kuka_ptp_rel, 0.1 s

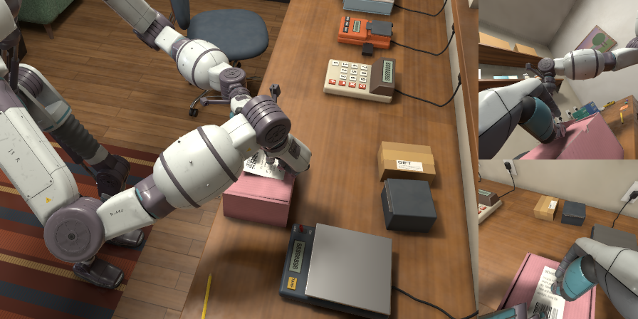R joints 65 24 -40 97 49 -92 51, 714 -23 888, -40 32 -86, 91 5 -41, 3, tips 22 41 154, 24 75 155, 9 54 93. L joints 31 34 -30 109 123 -21 -85, 634 1 894, 45 -73 -51, -31 41 -86, 8, tips 21 -38 153, 23 -78 155, 9 -54 93. Torso joints 477. Base. Camera 835 -764 1743, -19 63 -75, 96 29 0

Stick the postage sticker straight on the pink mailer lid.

R: PTP_REL {A1 -0.03, A2 -0.02, A3 -0.02, A4 -0.11, A5 -0.03, A6 0.10, A7 -0.07}
R: GRIP(3.2)
L: GRIP(7.7)
L: SET_thumb({thumb_x 1.0, thumb_y 0.4, thumb_z -0.9})
